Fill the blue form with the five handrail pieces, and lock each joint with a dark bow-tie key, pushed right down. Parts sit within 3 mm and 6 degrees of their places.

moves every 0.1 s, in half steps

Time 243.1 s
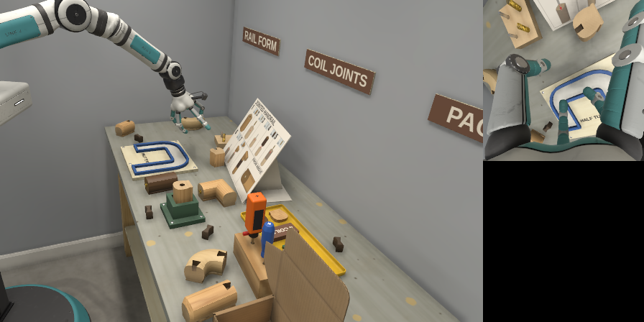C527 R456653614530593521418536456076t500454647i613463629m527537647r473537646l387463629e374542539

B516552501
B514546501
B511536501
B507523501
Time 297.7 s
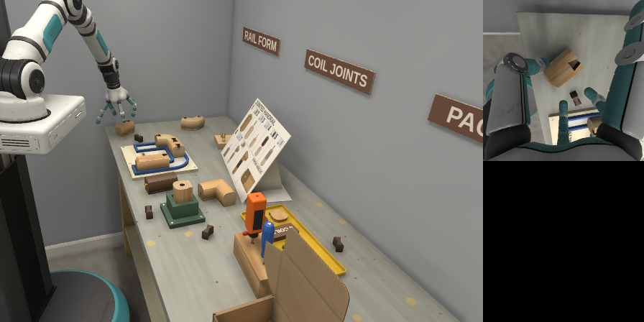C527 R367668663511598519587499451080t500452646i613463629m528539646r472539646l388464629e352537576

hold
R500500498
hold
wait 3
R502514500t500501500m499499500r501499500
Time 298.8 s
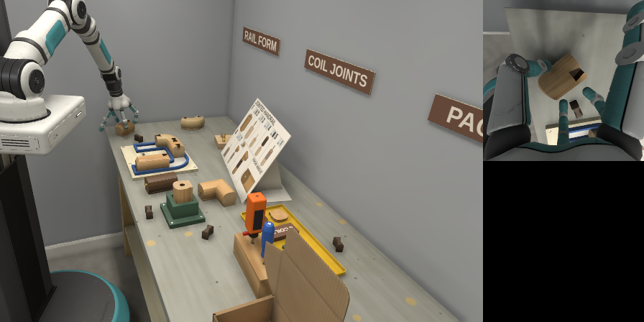C527 R368677665511598519588500452073t500456646i611464631m526536646r474536646l388464630e354545581

R505532505502498500500t500497501i502499498m501502500r499501500l499499499
R501516502m501501500r499501500
Rl499500499
hold
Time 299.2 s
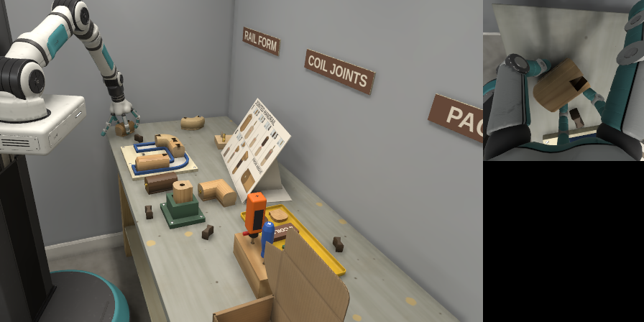C527 R369684666510597520588501453075t500454646i612463630m527537646r473537646l389464631e354549582

hold
Rt500503500m498498500r502498500
Rt500504500m497496500r503496500
Rt500504500
Rt500504500m497496500r503496500
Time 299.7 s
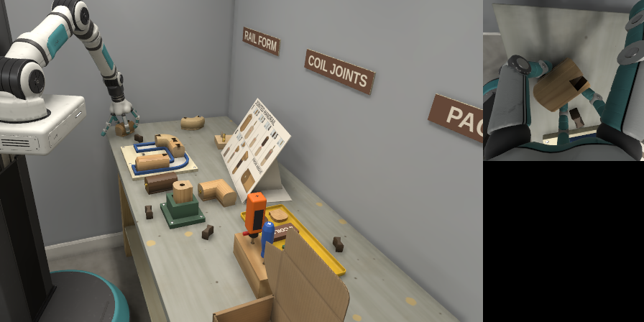C527 R369684666510597520588501453069t500457646i612463629m525534646r475534646l389464631e354549582

Rt500504500m497496500r503496500
Rt500504500
Rt500504500m498496500r503497500
Rt500504500m497496500r503496500
Rt500501500m500500501r499500500
Rt500506498i498501502m497496498r502496498l499500499
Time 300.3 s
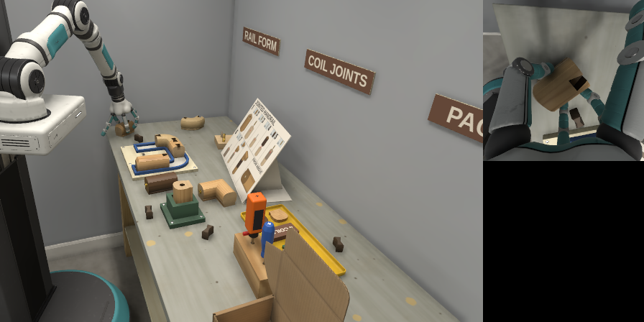C527 R369683666510597520588501453060t500462647i612463629m522531647r478531647l389464631e354549582

Rt500513495i496501504m494491496r506491496l502501502
Rt500518493i494502505m491487494r509487495l505502504
R500488498i494502505m492487495l507502506
R500470498t500517493i494502505l507502505
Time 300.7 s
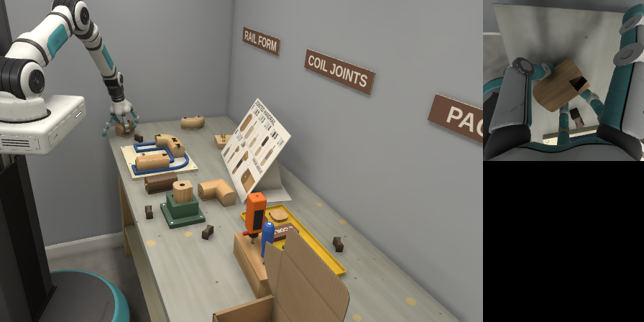C527 R369683666510597520588501453056t500463646i607465634m520530646r480529646l394466635e354548582

R503446495i494502505m494487495r507488495l506502505
R508428485502504500500i494502504r506488495l505501504
R524424463506516500500i494502504r506487495l505502504
R549436430512532501500i494502504l502500501
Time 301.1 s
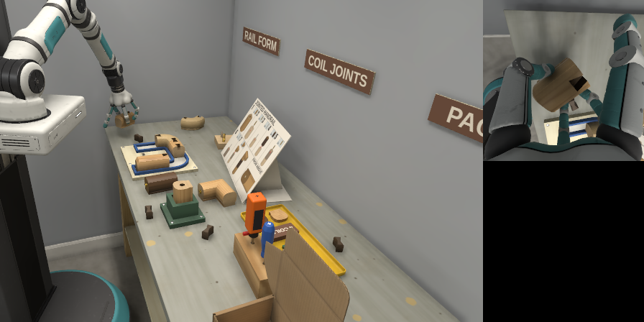C527 R372669662511597522586502448056t500463646i600467639m520529646r480529646l400468640e355537576

R566450403512540503500i493502504
R573460393507540504500i493502504m495486495r505487495
R575468393503540503500i494502503l501501501
R573476393497538503500i495502503l503501502
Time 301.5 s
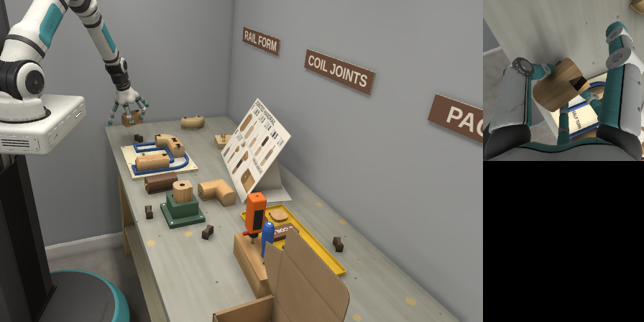C527 R386661643515596525569508428056t500463646i594469643m520529646r480529646l401468640e361522562

R570484396491536502500
R566494403485536500500m495486495l500500499
R552516427485528500500l500500499
R531546460490516499500m496486495r504487495l501500500
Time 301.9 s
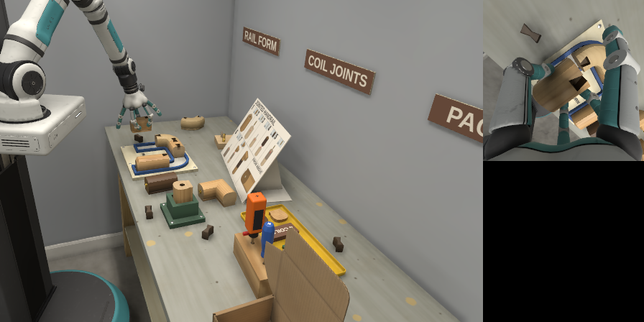C527 R401659621519597514547504412056t500463646i590471645m520529646r480529646l404469642e366517555

R514560485494506499500l505502503
R505552497t500518493l506502503
R502534499
R500514498
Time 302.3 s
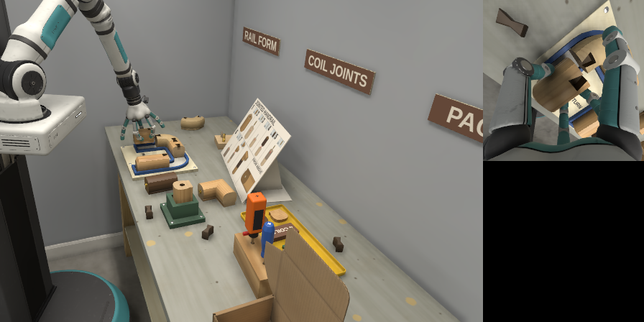C527 R404671618520598510542500409056t500463646i590471645m520529646r480529646l408470644e370524561

Rl502501501
Rm496485495r503486496
hold
R499498498
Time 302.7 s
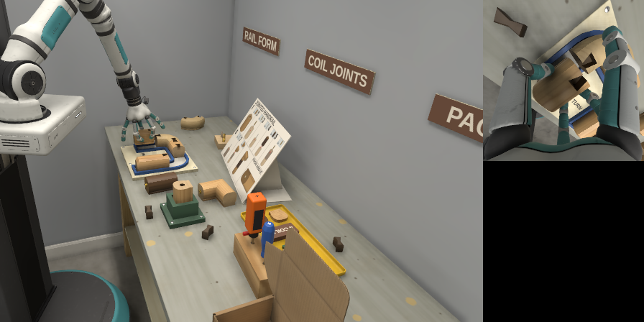C527 R404672618520597510542500409056t500463646i590471645m520529646r480529646l411471645e370525562

hold
hold
hold
R511508505502502500500
R520516509503502503500t500518493m497485495r503486495
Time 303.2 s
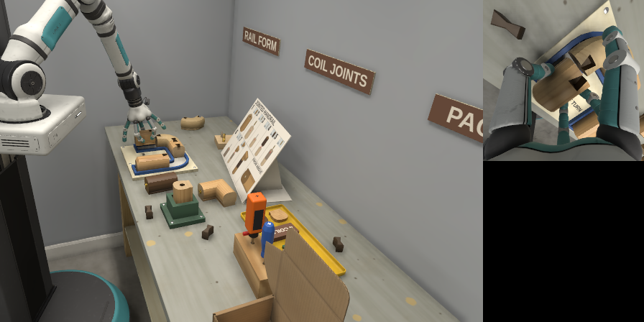C527 R406674619520597510542501409056t500463646i590471645m520529646r480529646l411471645e371525562

R515520506
R504518501
R499514498
R499512498
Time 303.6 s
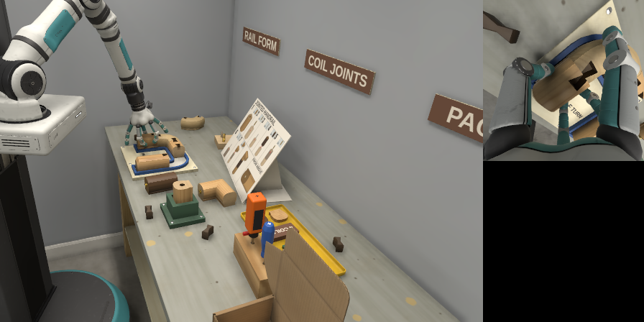C527 R407678620519598511542502409056t500463646i590471645m520529646r480529646l411471645e373529564

R499512498
R499508498
Rm498485495r502485495
hold
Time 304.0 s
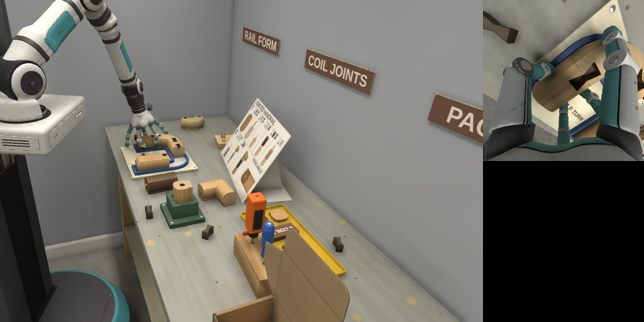C527 R407680620519598511542502409056t500463646i590471645m520529646r480528646l411471645e374530566

R499498498
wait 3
Rt500509497m499493498r501493498
Rt500501500m500499500r500499500
Rt500499500m500501500r500501500
Rm501501500r499501500
R500500500m501501500r499501500
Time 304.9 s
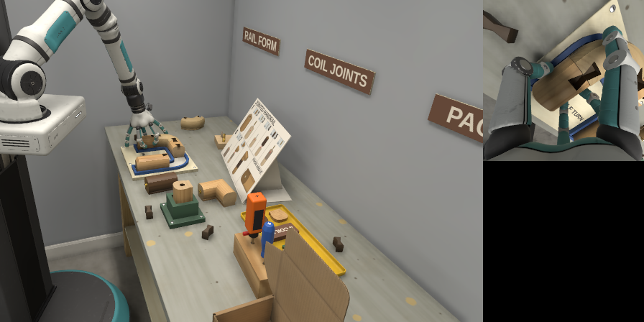C527 R407680620519598511542502409059t500460647i590471645m521530646r479530646l411471645e374530566

Rt500500499
Rt500496500i502500499m504504500r496504500l498499499
R499498498t500491500i512496493m507508500r493508500l488496493
Ri513496492r494507500l484495491
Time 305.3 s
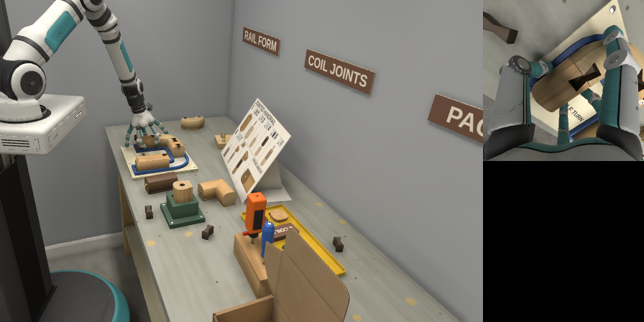C527 R407680620519598511542502409064t500458646i590471645m523532646r477532646l410471645e374531566

Rt500496500i513496492l482494488
Ri512496491m501501500l488496491
Rt500501500i511496491
R497488497l496499497
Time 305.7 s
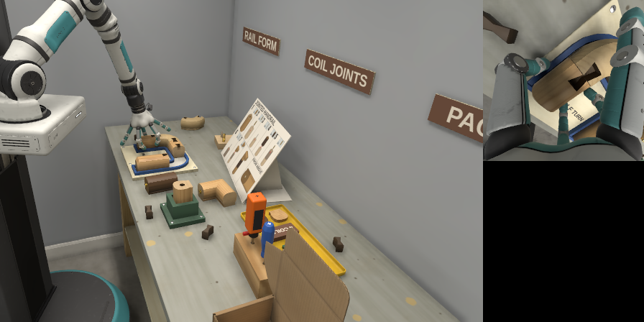C527 R407680620519598511542502409078t500452646i608465633m528538646r472538646l392465634e374531566

R495472495
R491454494502500500500l496499496
R489434493i501500499l497499497
R513428507509500498500
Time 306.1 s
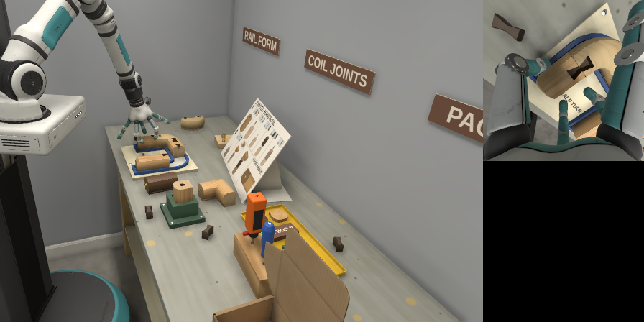C527 R406671619519597512542503409078t500453646i612463630m527538646r472538646l389464631e371524560

R552438530517500496500
R584456551520500495500
R600468563516500496500
R601478563511500497500
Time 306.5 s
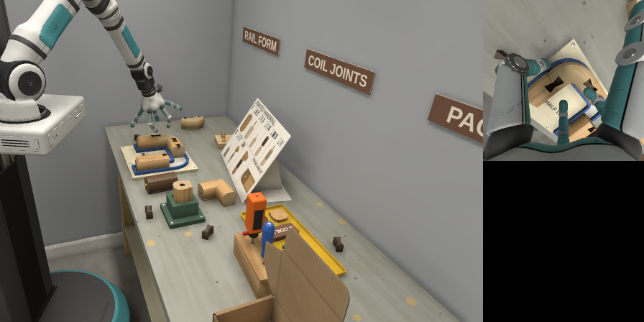C527 R422660629522595524542513410078t500453646i612464629m527538646r472538646l388464630e376523557

R597482558509500498500
R579484545507500498500
R556488531
R532492519
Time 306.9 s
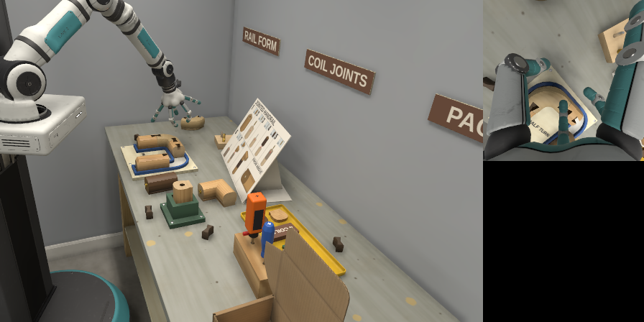C527 R440657640522593528542517411078t500453646i612464629m527538646r472538646l388464630e383530560

hold
hold
hold
hold
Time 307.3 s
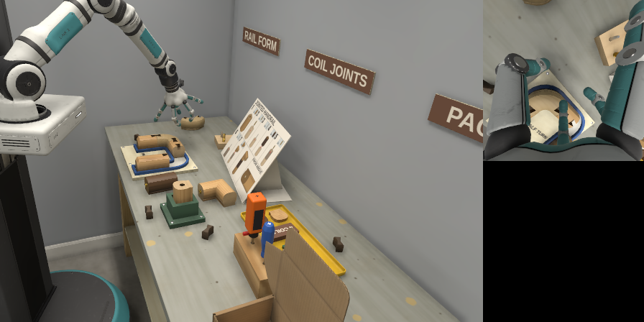C527 R441657641523593528542517411078t500453646i612464629m527538646r472538646l388464630e384531560

B499502500
B497508500
R498498500 B493517500
B490525500
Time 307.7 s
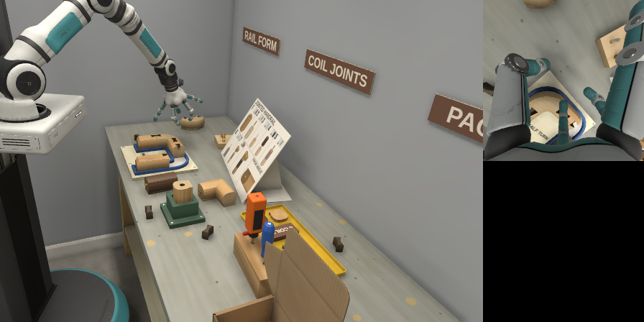C527 R440657644523593529542517411078t500453646i612464629m527538646r472538646l388464630e382531564

B487532500
B485536500
B484539500
B484541500
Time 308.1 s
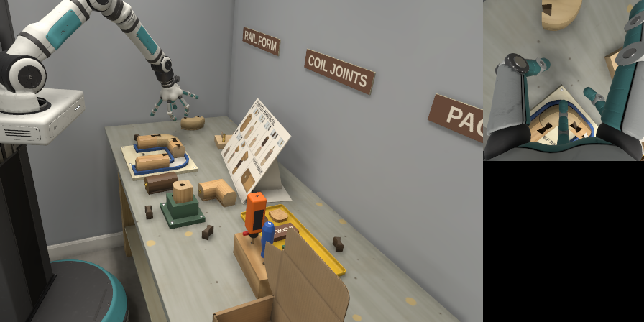C527 R433657660523593528542517411078t500453646i612464629m527538646r472538646l388464630e376531579

B484540500
B484537500
B486533500
B489527500
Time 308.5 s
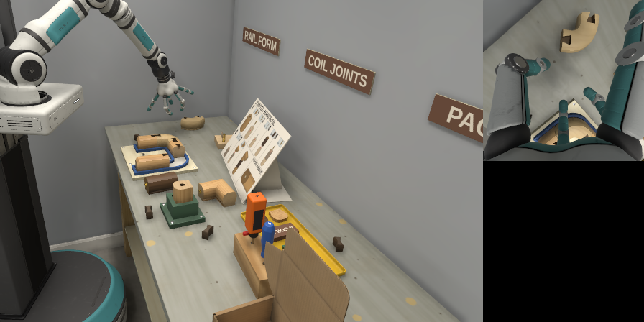C527 R425657677523593528542517411078t500453646i612464629m527538646r472538646l388464630e368531595

B492520500
B496511500
hold
hold
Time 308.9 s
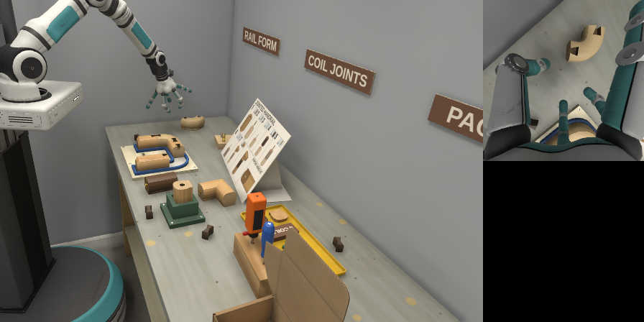C527 R423657682523593528542517411078t500453646i612464629m527538646r472538646l388464630e366530601

hold
hold
hold
hold
